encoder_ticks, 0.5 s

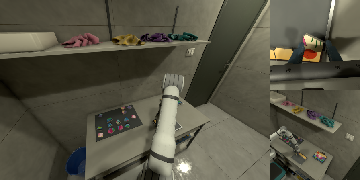R joints 42 46 112 0 23 -52, 425 -326 46, 0 1 -100, -16 99 1, 50. Torso joints 484. Base. Camera 5 115 824, 76 -32 -56, -39 -92 0
2525,2568,3318,2053,2309,1461,50,484,0,0,2048

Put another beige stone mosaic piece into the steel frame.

2524,2583,3316,2059,2293,1452,44,484,0,0,2048
